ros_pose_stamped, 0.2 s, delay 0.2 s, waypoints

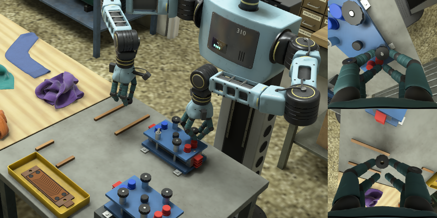R 437 -186 146, -1 0 -100, 92 38 -1, 24, tips 18 -20 131, 19 20 131, -19 13 129, -19 -13 129. L 356 77 108, -1 0 -100, -83 56 1, 23, tips 19 19 131, 19 -20 131, -19 -8 128, -19 8 128. Base. Camera 1441 819 1125, -63 -52 -58, -68 73 9
right_pose: {position: {x: 0.4370, y: -0.1862, z: 0.1457}, orientation: {x: -0.555, y: -0.832, z: 0.004, w: 0.002}}
right_gripper: {position: 0.0236}
right_thumb: {thumb_x: 0.0183, thumb_y: -0.0202, thumb_z: 0.1310}
right_index: {index_x: 0.0186, index_y: 0.0196, index_z: 0.1315}
right_middle: {middle_x: -0.0186, middle_y: 0.0133, middle_z: 0.1290}
right_ring: {ring_x: -0.0186, ring_y: -0.0128, ring_z: 0.1291}
left_pose: {position: {x: 0.3564, y: 0.0774, z: 0.1078}, orientation: {x: 0.469, y: -0.883, z: -0.003, w: 0.005}}
left_gripper: {position: 0.0231}
left_thumb: {thumb_x: 0.0187, thumb_y: 0.0192, thumb_z: 0.1309}
left_index: {index_x: 0.0186, index_y: -0.0201, index_z: 0.1313}
left_middle: {middle_x: -0.0186, middle_y: -0.0081, middle_z: 0.1278}
left_ring: {ring_x: -0.0186, ring_y: 0.0081, ring_z: 0.1278}
base: {forward: 0.0000, left: 0.0000, turn_left: 0.000}

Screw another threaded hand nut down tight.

right_pose: {position: {x: 0.4359, y: -0.1857, z: 0.1455}, orientation: {x: -0.555, y: -0.832, z: 0.001, w: 0.002}}
right_gripper: {position: 0.0079}
right_thumb: {thumb_x: 0.0183, thumb_y: -0.0122, thumb_z: 0.1290}
right_index: {index_x: 0.0216, index_y: 0.0066, index_z: 0.1275}
right_middle: {middle_x: -0.0186, middle_y: 0.0093, middle_z: 0.1280}
right_ring: {ring_x: -0.0186, ring_y: -0.0088, ring_z: 0.1281}
left_pose: {position: {x: 0.3617, y: 0.0698, z: 0.1079}, orientation: {x: 0.224, y: -0.975, z: -0.002, w: 0.001}}
left_gripper: {position: 0.0088}
left_thumb: {thumb_x: 0.0187, thumb_y: 0.0152, thumb_z: 0.1299}
left_index: {index_x: 0.0186, index_y: -0.0141, index_z: 0.1293}
left_middle: {middle_x: -0.0186, middle_y: -0.0141, middle_z: 0.1298}
left_ring: {ring_x: -0.0186, ring_y: 0.0141, ring_z: 0.1298}
base: {forward: 0.0001, left: 0.0005, turn_left: 0.000}
